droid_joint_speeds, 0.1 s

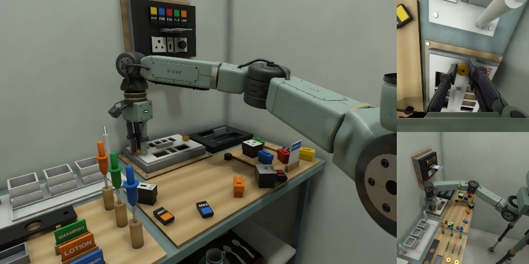R joints 23 98 -87 66 -84 96 -65, 850 113 60, 0 0 -100, 95 31 0, 25. Torso joints 612. Base. Camera 174 327 343, 80 -50 -32, -54 -84 -1

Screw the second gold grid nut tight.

[0.01, 0.02, -0.02, 0.01, 0.02, -0.02, 2.06, 0.86, -0.001, 0.000, 0.000, 0.00]
